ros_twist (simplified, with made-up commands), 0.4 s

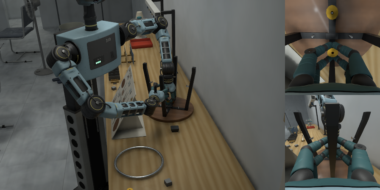R 300 249 219, -31 95 -1, 95 31 1, 15, tips 19 -15 131, 19 16 130, -19 16 130, -19 -16 130. L 265 357 75, -1 0 -100, 95 31 0, 0, tips 19 5 130, 19 -6 130, -19 -4 130, -19 7 130. Base. Camera 1266 -1073 1025, -57 68 -46, 78 62 -5

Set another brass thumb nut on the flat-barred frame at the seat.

right_twist: {linear: {x: 0.000, y: 0.000, z: 0.000}, angular: {x: 0.00, y: 0.00, z: 0.00}}
right_gripper: {position: 0.000}
right_thumb: {thumb_x: 0.000, thumb_y: 0.000, thumb_z: 0.000}
right_index: {index_x: 0.000, index_y: 0.000, index_z: 0.000}
right_middle: {middle_x: 0.000, middle_y: 0.000, middle_z: 0.000}
right_ring: {ring_x: 0.000, ring_y: 0.000, ring_z: 0.000}
left_twist: {linear: {x: 0.000, y: -0.003, z: -0.001}, angular: {x: 0.00, y: 0.00, z: 0.00}}
left_gripper: {position: 0.000}
left_thumb: {thumb_x: 0.000, thumb_y: 0.000, thumb_z: 0.000}
left_index: {index_x: 0.000, index_y: 0.000, index_z: 0.000}
left_middle: {middle_x: 0.000, middle_y: 0.000, middle_z: 0.000}
left_ring: {ring_x: 0.000, ring_y: 0.000, ring_z: 0.000}
cmd_vel: {linear: {x: 0.000, y: 0.000}, angular: {z: 0.000}}
